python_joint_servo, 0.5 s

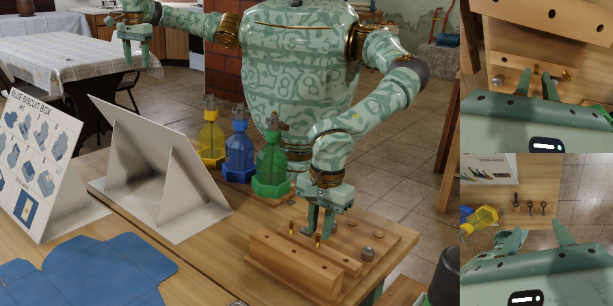R joints 145 81 -112 115 155 -134 85, 393 -409 306, 1 0 -100, 0 -100 0, 62. L joints 99 34 -110 58 125 -85 35, 628 315 72, 1 -1 -100, -21 -98 1, 24. Torso joints 263. Base. Camera 1355 536 590, -77 -48 -42, -53 85 1
right.servo_j([2.525, 1.406, -1.960, 2.011, 2.701, -2.336, 1.480])
right.gripper.move(0.062)
left.servo_j([1.735, 0.599, -1.918, 1.013, 2.181, -1.477, 0.607])
left.gripper.move(0.024)
torso.move(0.263)
base.move(0.000, 0.000, 0.000)

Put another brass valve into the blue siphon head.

right.servo_j([2.526, 1.407, -1.960, 2.012, 2.702, -2.338, 1.480])
left.servo_j([1.770, 0.612, -1.915, 1.042, 2.198, -1.514, 0.634])
left.gripper.move(0.000)
